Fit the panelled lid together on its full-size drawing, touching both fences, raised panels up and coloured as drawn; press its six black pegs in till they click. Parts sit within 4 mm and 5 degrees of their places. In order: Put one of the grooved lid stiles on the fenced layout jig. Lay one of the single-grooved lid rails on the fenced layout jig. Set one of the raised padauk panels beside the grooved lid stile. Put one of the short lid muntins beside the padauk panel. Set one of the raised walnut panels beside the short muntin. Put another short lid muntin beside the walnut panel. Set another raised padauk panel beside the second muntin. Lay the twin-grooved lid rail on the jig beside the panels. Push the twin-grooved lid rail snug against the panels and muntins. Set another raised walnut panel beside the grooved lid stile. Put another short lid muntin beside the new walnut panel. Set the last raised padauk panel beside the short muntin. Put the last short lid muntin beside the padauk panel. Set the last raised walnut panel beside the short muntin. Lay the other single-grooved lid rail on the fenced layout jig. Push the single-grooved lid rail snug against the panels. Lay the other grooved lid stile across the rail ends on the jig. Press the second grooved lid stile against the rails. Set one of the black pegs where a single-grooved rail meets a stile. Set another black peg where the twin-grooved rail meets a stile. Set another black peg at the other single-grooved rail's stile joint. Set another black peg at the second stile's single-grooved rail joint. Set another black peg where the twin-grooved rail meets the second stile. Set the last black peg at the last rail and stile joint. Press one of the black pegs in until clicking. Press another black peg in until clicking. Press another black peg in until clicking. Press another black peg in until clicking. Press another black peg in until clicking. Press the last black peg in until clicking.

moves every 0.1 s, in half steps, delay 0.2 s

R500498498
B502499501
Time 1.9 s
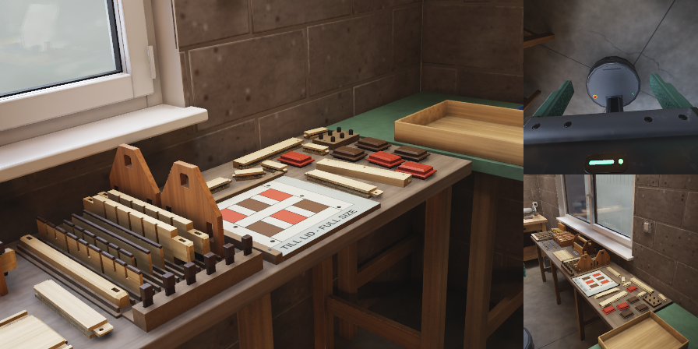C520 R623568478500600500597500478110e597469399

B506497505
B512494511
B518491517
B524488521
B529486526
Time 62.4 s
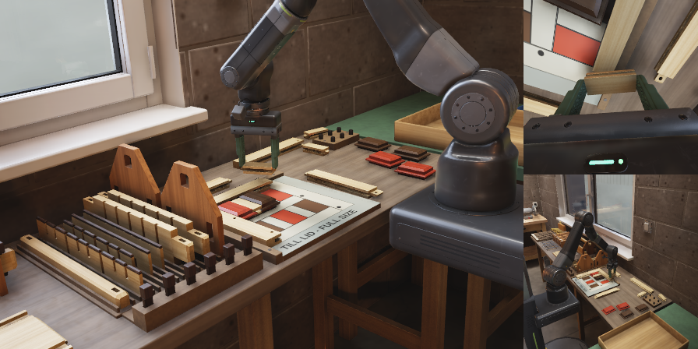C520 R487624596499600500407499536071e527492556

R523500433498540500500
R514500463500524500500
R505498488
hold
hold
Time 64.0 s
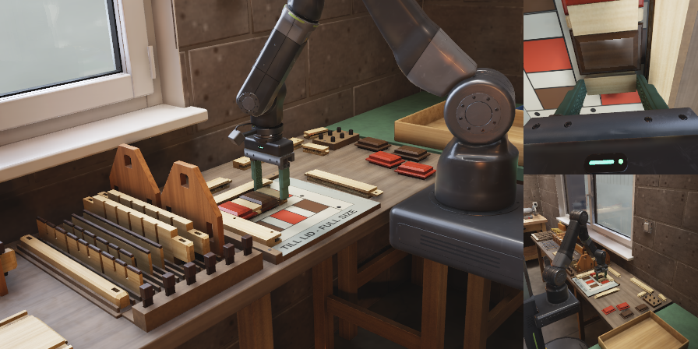C520 R492633576500600500429500571071e522491547

hold
R502500498
hold
R502500498500500500510
R502500500500500500506
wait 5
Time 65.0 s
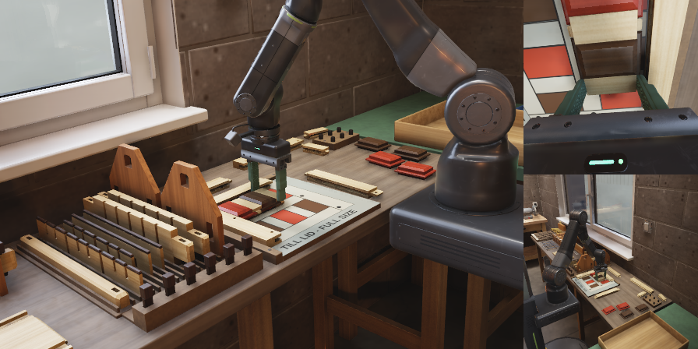C520 R490633575500600500429500571071e522492546

hold
hold
hold
R504494498
R504468500
R512444507500500500508
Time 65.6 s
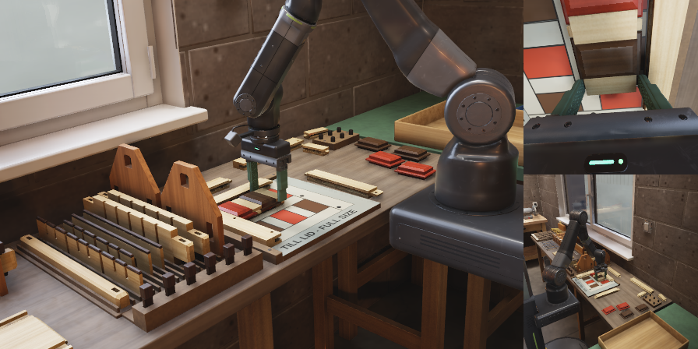C520 R490633575500600500429500571077e522492546

R540452528
R567476551498502500500
R579492564498504500500
R583498564500504500500
R583498562502504500500
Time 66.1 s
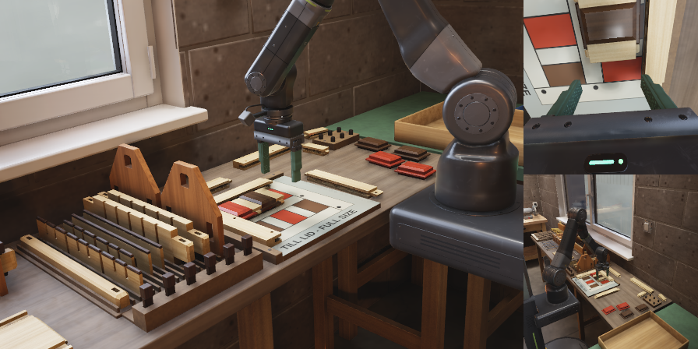C520 R500624582500600499430500571085e531485548

R583498562502504500500
R583500564
R583500564500504498500
R583500562
R583500562502504500500
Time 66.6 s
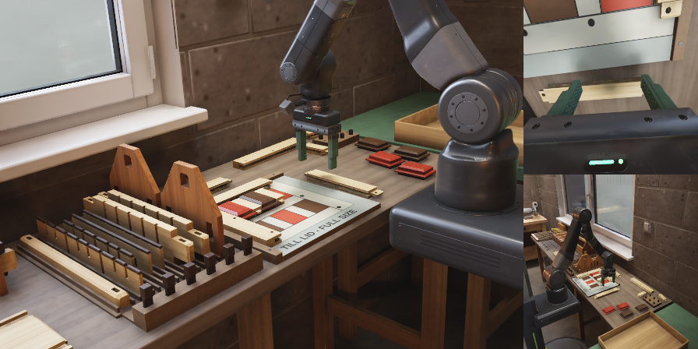C520 R523624599499600500432500574085e542483560

R583500564502504500500
R581498564
R581498562500504498500
R581500562
R581500562502504500500
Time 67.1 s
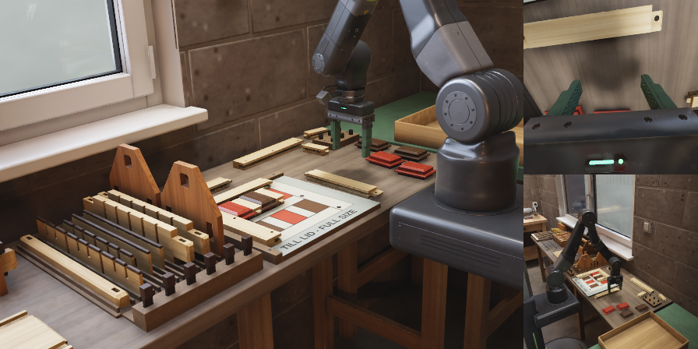C520 R545624617499600499435500576085e554484572

R579498560
R571498550500502500500
R556500541500502498500
R531500522
hold
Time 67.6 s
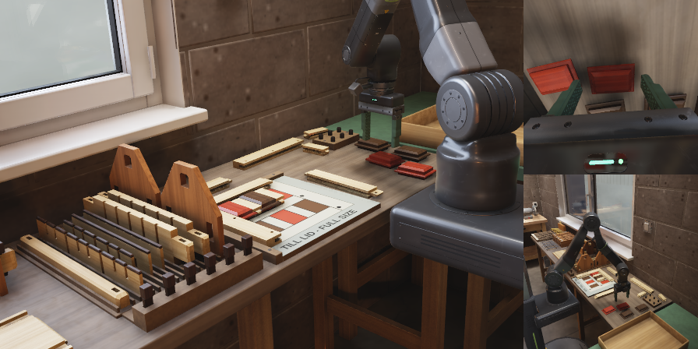C520 R566624633499600499437500578085e566487583

hold
R498498498
R500502498
R500522498
R500542498
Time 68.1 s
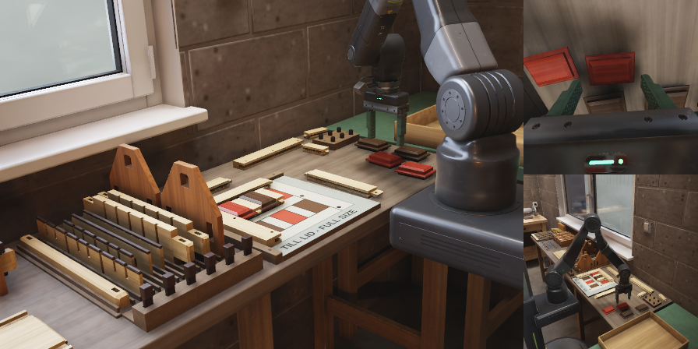C520 R568624635500600500437500578085e568488585

R498550498
R498548496
R500528496
hold
R502498498
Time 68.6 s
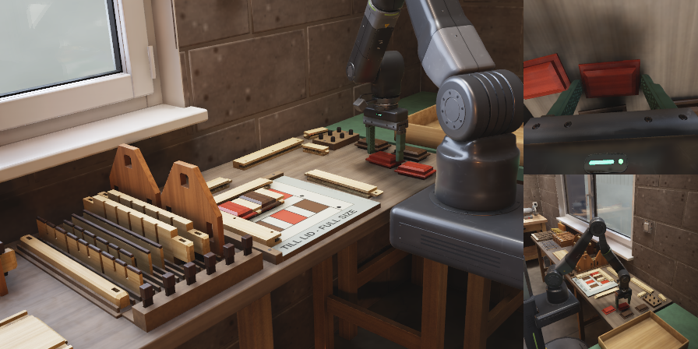C520 R568635634500600499437500578085e565494592

R500498498502502500476
hold
R500498498500500500500
hold
hold
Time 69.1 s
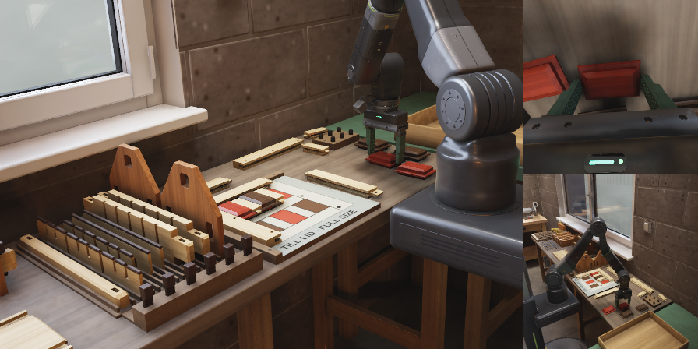C520 R568636634500600500438500578083e565495592

hold
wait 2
R500466498
R494438494
R471436474500498500500
R444456455500496500500
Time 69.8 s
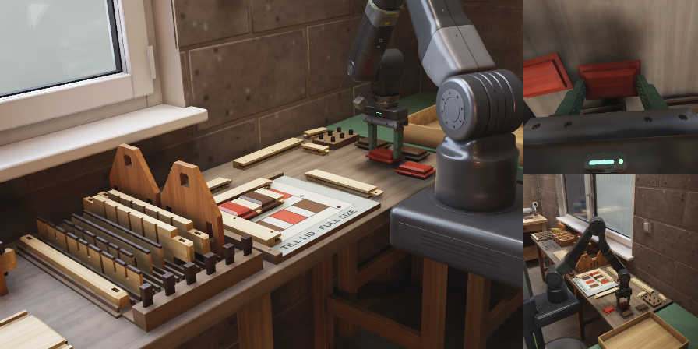C520 R568631635500600500438500578071e565493591

R425476442500496500500
R419492436
R416500434500496502500
R416500434500496502500
R416500434500496500500
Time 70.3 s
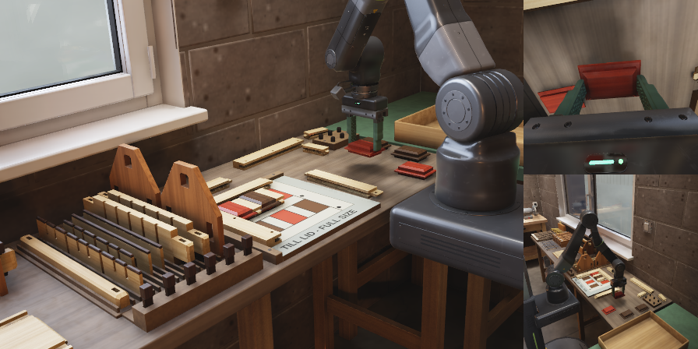C520 R550623621500600500436500577071e559485577

R417500436500496500500
R417500436498496502500
R417500436498496502500
R417500436500496500500
R419500436500496500500
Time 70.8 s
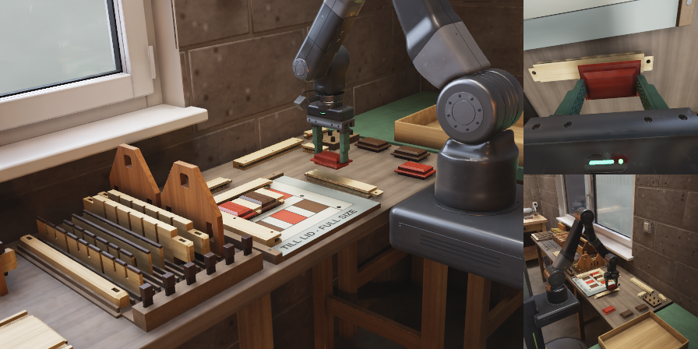C520 R527624604500600500433500574071e546484565

R419500436500496502500
R419500438498496502500
R429500446498496502500
R446500457
R471498476500498500500
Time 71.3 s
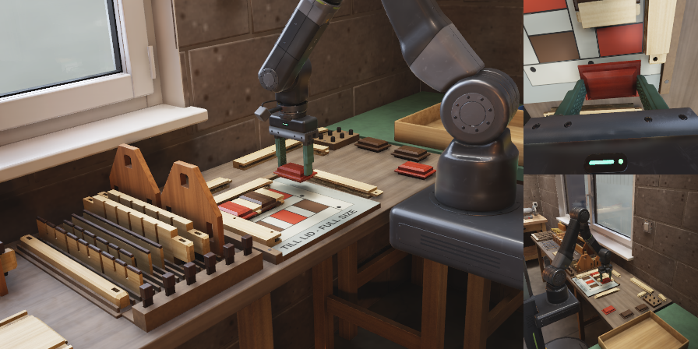C520 R505624588500600500430500572071e535485553

R492498492
hold
hold
hold
hold
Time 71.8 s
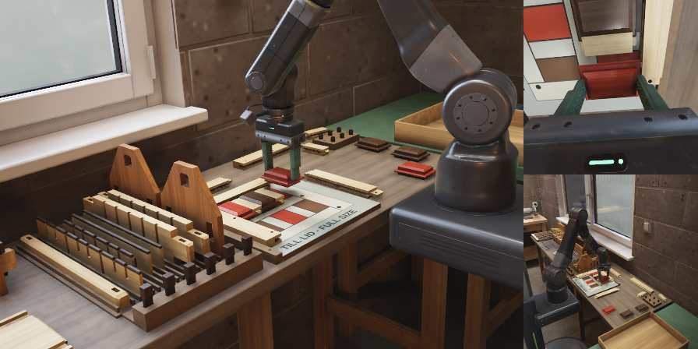C520 R499624583500600500429500571071e531486550

R502514500
R502532500
R502540500
R502534498
R498518494
R493506490
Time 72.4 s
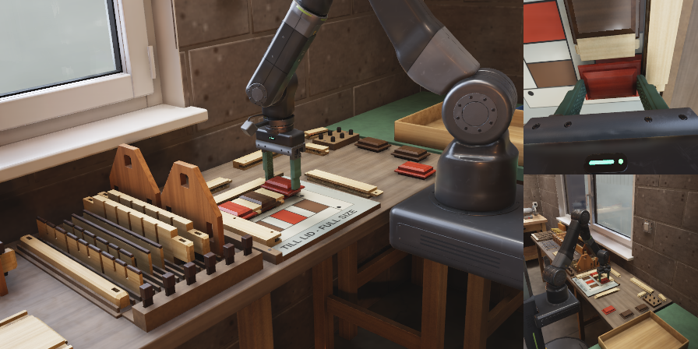C520 R499631583500600500429500571071e527489552

R493500488
R493500490
R496500494
hold
hold
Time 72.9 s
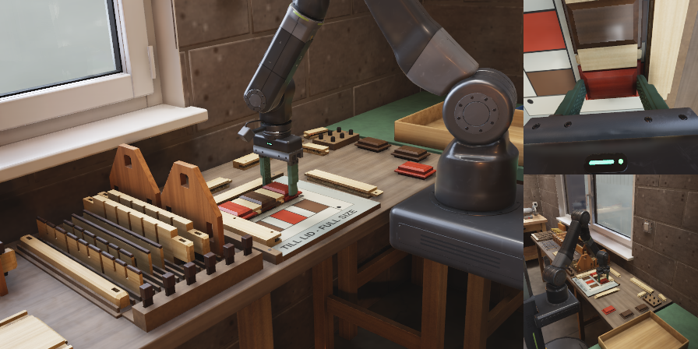C520 R497633581500600500429500571071e525491551

R502500500500500502510
R502500500500500502506
hold
hold
R502492500
R500466500
